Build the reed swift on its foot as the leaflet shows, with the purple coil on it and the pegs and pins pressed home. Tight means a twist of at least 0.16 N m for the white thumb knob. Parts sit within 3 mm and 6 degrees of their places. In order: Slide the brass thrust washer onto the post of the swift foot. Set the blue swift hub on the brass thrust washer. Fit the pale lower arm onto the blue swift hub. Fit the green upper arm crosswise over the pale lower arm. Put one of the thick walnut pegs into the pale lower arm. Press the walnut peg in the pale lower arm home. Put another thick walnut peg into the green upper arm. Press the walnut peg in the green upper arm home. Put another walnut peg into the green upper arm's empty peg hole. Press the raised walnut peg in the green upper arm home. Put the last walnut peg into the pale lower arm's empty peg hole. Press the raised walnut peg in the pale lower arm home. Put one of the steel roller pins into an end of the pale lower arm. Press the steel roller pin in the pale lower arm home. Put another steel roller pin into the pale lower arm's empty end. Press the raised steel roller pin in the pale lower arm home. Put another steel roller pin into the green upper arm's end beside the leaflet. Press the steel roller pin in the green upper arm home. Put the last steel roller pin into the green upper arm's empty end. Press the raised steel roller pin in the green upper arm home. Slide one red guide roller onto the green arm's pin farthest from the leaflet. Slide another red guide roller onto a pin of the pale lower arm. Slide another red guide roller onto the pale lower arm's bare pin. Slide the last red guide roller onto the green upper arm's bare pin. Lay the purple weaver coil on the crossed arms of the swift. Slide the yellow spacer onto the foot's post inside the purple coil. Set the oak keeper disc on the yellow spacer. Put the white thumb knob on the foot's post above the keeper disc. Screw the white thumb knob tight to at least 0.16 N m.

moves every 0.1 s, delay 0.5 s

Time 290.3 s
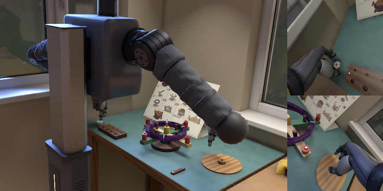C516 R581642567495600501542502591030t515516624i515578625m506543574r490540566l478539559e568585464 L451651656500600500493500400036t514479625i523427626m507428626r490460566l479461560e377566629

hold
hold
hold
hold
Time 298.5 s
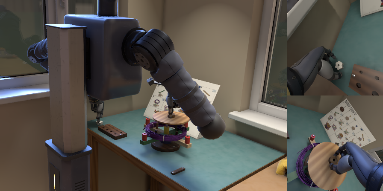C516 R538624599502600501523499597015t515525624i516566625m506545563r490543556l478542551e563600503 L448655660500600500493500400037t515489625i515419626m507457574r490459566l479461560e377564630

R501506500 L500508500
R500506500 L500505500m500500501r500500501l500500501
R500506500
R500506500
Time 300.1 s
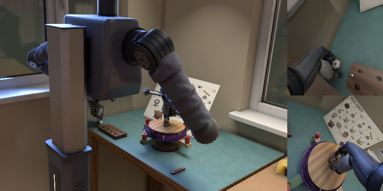C516 R535636600501600502523498597015t517525624i516566625m506545563r490543556l478542551e558604502 L447661660500600500493500400032t515485625i515421626m506457575r490460566l478461560e377570627

Rt499500500i500499500
Rt500499500i500501500 Lt500495500i500505500
Rt500497500i500503500 Lt500495500i500506500
Rt500497500i500504500 Lt500496500i500506500
Rt500492500i500509500m500499503r500499502l500499501 Lt500495500i500506500
Rt499493500i500509500m500499506r500497503l500498505 Lt500495500i500501500
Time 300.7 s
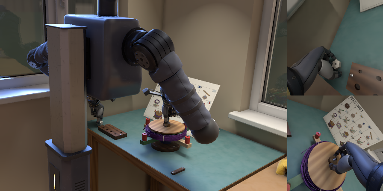C516 R535636600501600502523498597016t517525624i516566626m506545563r490543556l478542551e558604502 L447661660500600500493500400029t515483625i515423626m506457575r490460566l478461560e377570627

Rm500500506r500499505l500499504 Lt500496499i500505499m500500499r500500499l500500499
Rm500500506r500499503l501498504 Lt500492498i501509498m500500497r500500497l501500498
Rm500500505r500501504l501499504 Lt500489497i501514497l501500497
Rr500501504l501499504 Li502512497m500500497r500500497
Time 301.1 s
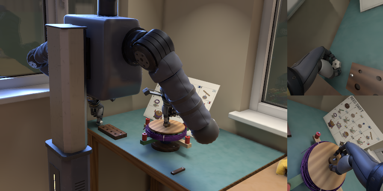C516 R535636600501600502523498597021t516521624i516570626m506545563r490543556l478542551e558604502 L447661660500600500493500400021t515478625i515429626m506457575r490460566l478461560e377570627

Rm500500502r500501503 Lt501488497i502513497m500500497r500500497l501500497
Rr500500502 Lm500500497r500500497
Rm500500501 Li501512497m500500497r500500497l501500498
Rr500499501 Lm500500497r500500497l500500498
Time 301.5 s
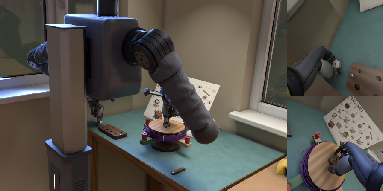C516 R535636600501600502523498597031t516515624i516578626m506544570r490541560l478540555e558604502 L447661660500600500493500400019t515477625i515430626m506456573r490460565l479461559e377570627

R500497499r500499501 L500497500
R500492499 L500492500m500500497r499499497l500499498
R504487496500501500500r500499501 L504487497499502500500
R510484490500503500500e510493494 L510483492499505500500m500500497
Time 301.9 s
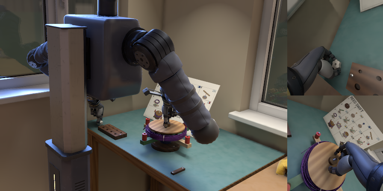C516 R535636600501600502523498597031t516515624i516578626m506544574r490542564l479539559e558604502 L447661660500600500493500400018t515477624i516431625m506456569r491460561l480461555e377570627

R520486480500506500500 L519481485500508500500m500499498r500499499l500499499
R529492470499508500500 L529480479500510500500
R534497464499509501500 L536481474500512500500e510515502
R537499462500510501500 L538482472500513500500r500499499l500499499e512521499
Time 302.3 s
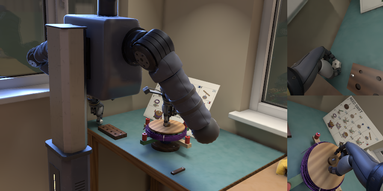C516 R535633600501600502523498597031t516515624i516578626m506544574r490541565l479539559e558603502 L447659660500600500492500400018t515477624i515431625m507456566r490460558l479460553e377569628

R537500461500510500500 L539483472500514500500e515526497
R537501461499510500500 L540484471500514500500e518529496
R537502462500510501500 L540485471500514500500e522531496
R537503462500510500500 L540485471500514500500e525531496
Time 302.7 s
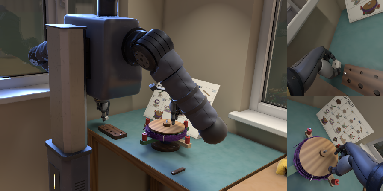C516 R545628590501600501532499595031t516515624i516578626m506544574r490540566l479539559e563600494 L458651653500600500479500402019t515477624i515431625m507455563r490459557l479459552e378567630

R536504461499510500500 L540485471500514500500e529531495
R536504462499510500500 L540486471500513500500e533531496
R534504465500510500500 L540486471499513499500
R530503470500508500500 L540486471499514499500
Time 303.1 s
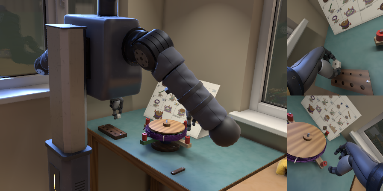C516 R560628575501600501545499589031t516515624i516578626m506544574r490540566l479539559e567593475 L473644642499600500462500408019t515477624i515431625m507455563r490458556l478458551e385579629

R523503476500506501500 L540486471500514500500
R516502483500505500500 L540487471500514500500
R510501490 L540487471500513500500
R504501496499501500500 L539487472500513499500e546512496
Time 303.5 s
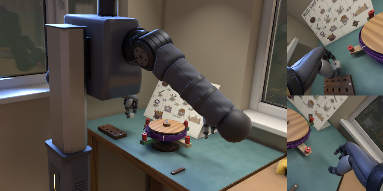C516 R578630557501600500560499580031t516515624i516578626m506544574r490540566l479539559e568581458 L494637628499600501441500419019t515477624i515431625m507455563r490458556l478458551e398593627

L535488475499512499500
R500500501500500500500 L529491479499510500500
L522493484500507500500
L515494489500505499500
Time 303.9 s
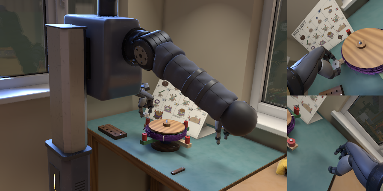C516 R588631547500600500567500574031t516515624i516578626m506544574r490540566l479539559e568572449 L512631616499600501425500434019t515477624i515431625m507455563r490458556l478458551e417604625

L508496493500503499500
R499499500 L503499497
hold
L500500500499500500500
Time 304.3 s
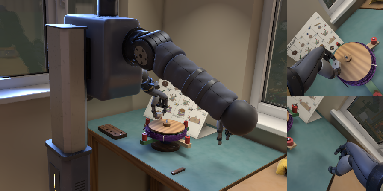C516 R588631547500600500567500574031t516515624i516578626m506544574r490540566l479539559e568572448 L527626606500600500415500447019t515477624i515431625m507455563r490458556l478458551e436608624

hold
hold
hold
hold
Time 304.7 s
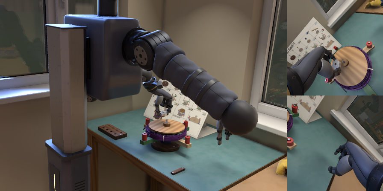C516 R588631547500600500567500574031t516515624i516578626m506544574r490540566l479539559e568572448 L530625603500600501413501450019t515477624i515431625m507455563r490458556l478458551e441609623

L502500498
L506500495
L509501493
L510502492
L507504494500500499500
R500500500 L503506498
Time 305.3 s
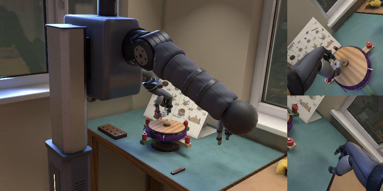C516 R588631547500600500567500574031t516515624i516578626m506544574r490540566l479539559e568572448 L530625603500600500413500450019t515477624i515431625m507455563r490458556l478458551e441609623

L500506500t502488498r499499500
L500504500
L500503500
L500503500
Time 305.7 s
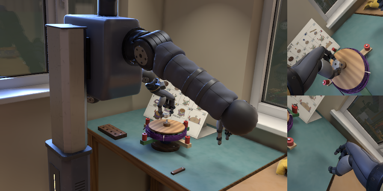C516 R588631547500600500567500574031t516515624i516578626m506544574r490540566l479539559e568572448 L534626600500600500413500450019t515477624i515431625m507455563r490458556l478458551e445610620

L500504500
L500504500
L500504500
L500503500
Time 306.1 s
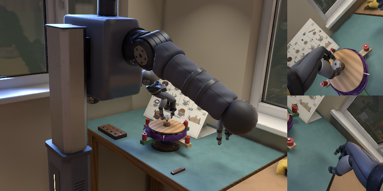C516 R588631547500600500567500574031t516515624i516578626m506544574r490540566l479539559e568572448 L534628600501600500413501450019t516477624i515431625m507455563r490457556l478458551e444610620

hold
hold
hold
hold
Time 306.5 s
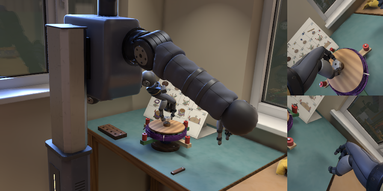C516 R588631547500600500567500574031t516515624i516578626m506544574r490540566l479539559e568572448 L535629600501600500413501450019t516477624i515431625m507455563r490457556l478458551e444610619

hold
L499501500t500494499i501506499
Lt500501500i500501500
Lt500502500i500499500
Lt500503500i500498500
L500501500t500504500i500497500
Lt500502500
Li500498500m500500501r500500501l500500501
Lm500501505r500501502l500502504
L499499499m500500506r500502506l500501503
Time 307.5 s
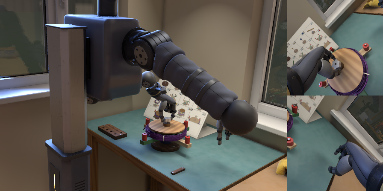C516 R588631547500600500567500574031t516515624i516578626m506544574r490540566l479539559e568572448 L534630600501600500413501450020t516478624i515430626m507455563r490457556l478458551e443610619

L498499499t499500500m500500506r500501504l501502505
L496499498500500501500m500500506l501500503
L493500497r500500502l500500503
L494500493l500500502
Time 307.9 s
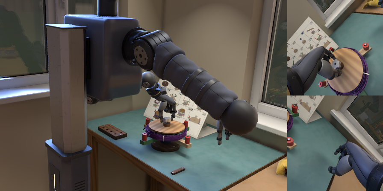C516 R588631547500600500567500574031t516515624i516578626m506544574r490540566l479539559e568572448 L534631600501600500413501450025t516481624i515426626m507455563r490457556l478458551e443610619

L496500487r500500502e503501496
L495500482i501507499r500500502
L490500482i501510499r500500502l501500501
L484501488i501514499
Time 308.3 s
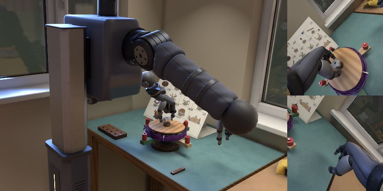C516 R588631547500600500567500574031t516515624i516578626m506544574r490540566l479539559e568572448 L533630599500600500413500450026t515481624i515424626m507456572r490459561l478460556e443610619

L479501497i500516498r500501501
L479500508i499514498
L484501516501499501500i499509498
L493501520i499501500
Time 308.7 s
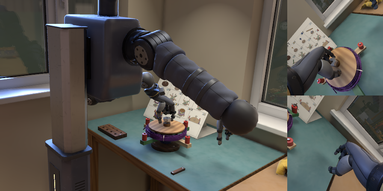C516 R589631547500600500567500574031t516515624i516578626m506544574r490540566l479539559e568572448 L532630594501600500413501450030t515481624i515416626m506456573r490459564l478460558e443611617

L502501519i499498501
L510501515i498495501
L516502510i498491502
L519502503i498487503
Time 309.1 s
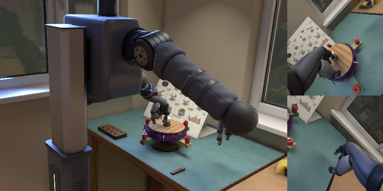C516 R588631547500600500567500574031t516515624i516578626m506544574r490540566l479539559e568572448 L524630593500600500413500451021t515481624i516434624m507456573r490460565l479460559e437611617

L521501493i498484503
L518501483i499486501
R502501497 L510501477i500494500e513503491
L499500478i501501500e505503493
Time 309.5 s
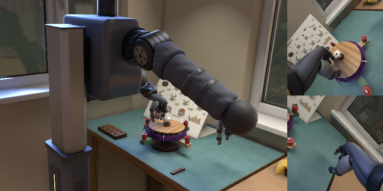C516 R588631547500600500567500574031t516515624i516578626m506544574r490540566l479539559e568572448 L525630600499600501413500450018t515481624i516439623m507456573r490460565l479460559e435609621

R498499500 L489499484i502505500
L484500490i502509500
L481501498i501513499
R499499501 L480501507i499516499
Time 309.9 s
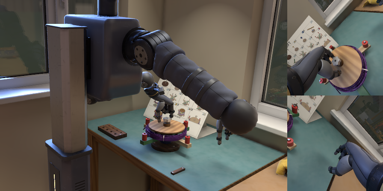C516 R589632547500600500567500574031t516515624i516578626m506544574r490540566l479539559e568572448 L532631598499600501414500450029t515481624i513418626m507456573r490460565l479460559e441610619

L483501516i497515498
L490501523i496509499
L500501523
L510502518i498496501
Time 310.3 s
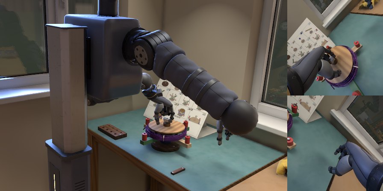C516 R589632547500600500567500574031t516515624i516578626m506544574r490540566l479539559e568572448 L529631591500600500413500451031t515481624i518414626m507456573r490460565l479460559e442612616

R502501498 L517501510i498494501
L519501501i498490501
L519501492i498488502
L517500487i499490501
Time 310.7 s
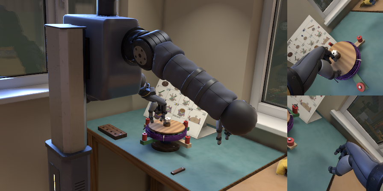C516 R588631547500600500567500574031t516515624i516578626m506544574r490540566l479539559e568572448 L523631597500600501413500451021t515481624i516435624m507456573r490460565l479460559e435610619

hold
Li501502500
Li501504500
Li502506500
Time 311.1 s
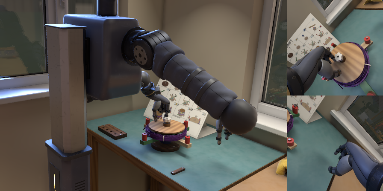C516 R588631547500600500567500574031t516515624i516578626m506544574r490540566l479539559e568571448 L528631602500600501414500449024t515481624i514428625m507456573r490460565l479460559e437609621

Li502507499
Li501508499
Li501509499
R499500500 Li501510499
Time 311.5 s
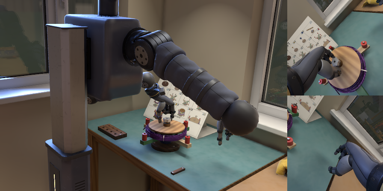C516 R589631547500600500567500574031t516515624i516578626m506544574r490540566l479539559e568571448 L532631599499600501413500450028t515481624i513419626m507456573r490460565l479460559e442610619

L499500495i502510499e502500501
L499500487i502511499
L496500482i502512499
L489500481i501515499
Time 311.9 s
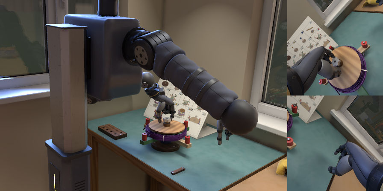C516 R589631547500600500567500574031t516515624i516578626m506544574r490540566l479539559e568571448 L532631599499600501413500450028t515481624i514421625m507456573r490460565l479460559e442610619

L482501487i501517498
L478501498i500517498
L481500508
L486501515i498502500
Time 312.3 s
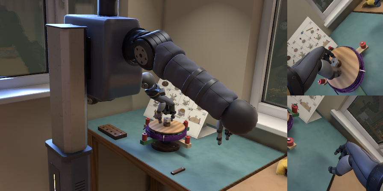C516 R588632547500600500567500574031t516515624i516578626m506544574r490540566l479539559e568572448 L533631596500600501413500450029t515481624i515419626m507456573r490460565l479460559e443610619

L494501517i498497500
L502500517i498494501
L509500514i499491501
L516501510i499488502
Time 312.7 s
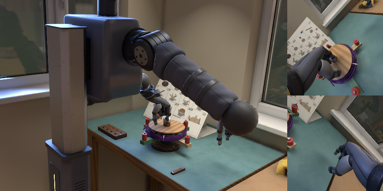C516 R588631547500600500567500574031t516515624i516578626m506544574r490540566l479539559e568572448 L526631592500600501413500451020t515481624i517435624m507456573r490460565l479460559e439612617

L519502503i499486502
L521501494i499484502e519501497
L518500484i500488501e519503494
L510500478i501495501
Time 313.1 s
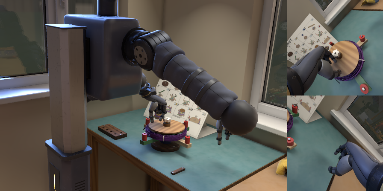C516 R588631547500600500567500574031t516515624i516578626m506544574r490540566l479539559e568572448 L524631599500600501413500450019t515481624i516438623m507456573r490460565l479460559e434609621

L499500479i502501500
L490500484i501504500
L484500490i501508500
L481500497i500513500
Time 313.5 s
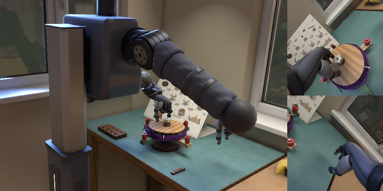C516 R588631547500600500567500574031t516515624i516578626m506544574r490540566l479539559e568572448 L531631600500600501414500450027t515481624i513421625m507456573r490460565l479460559e439609621

L481501505i499516499
R498499501 L483501515i497517499
L489501523i497511498
L499502524i497502500
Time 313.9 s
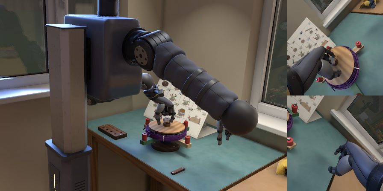C516 R588631547500600500567500574031t516515624i516578626m506544574r490540566l479539559e568572448 L530631592500600501413500451032t515481624i516412626m507456573r490460565l479460559e443611617

L509502519i497497500
R502501499 L517501510i497493501
L519501502i498490501
L519501493i498488502e519501497
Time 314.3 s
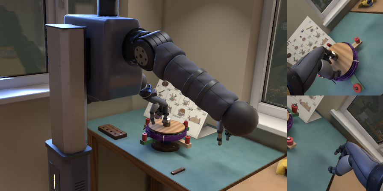C516 R588631546500600500567500574031t516515624i516578626m506544574r490540566l479539559e568572448 L524631594500600501412500452022t515481624i517433625m507456573r490460565l479460559e436611619

R501500499 L517500484i498490501
L511500478i500497500
L501500478i501503500
L490500482i501506500
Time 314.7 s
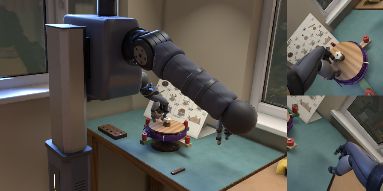C516 R588631547500600500567500574031t516515624i516578626m506544574r490540566l479539559e568572449 L527631602499600501414500450020t515481624i515436624m507456573r490460565l479460559e436609622

L488497485i502510500
L494493488499500499500i501514500
R499500501 L498489492i500515499
R500500501 L500487497i500506499
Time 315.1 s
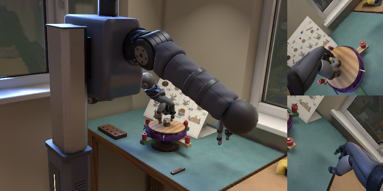C516 R589631547500600500567500574031t516515624i516578626m506544574r490540566l479539559e568572448 L532632597500600501414500450029t515481624i513418625m507456573r490460565l479460559e443610619

L506490511i500499500m500500501r500500501
R500500500 L514496529l500501501
R500500500 L514502532
L507509517i500499500
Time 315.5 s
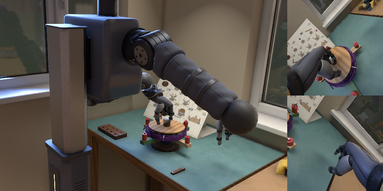C516 R588631547500600500567500574031t516515624i516578626m506544574r490540566l479539559e568571448 L530630590500600500413500451026t515481624i515423626m507456573r490460565l479460559e443612616

L501512504
L499512499
L500509499501500501500
hold
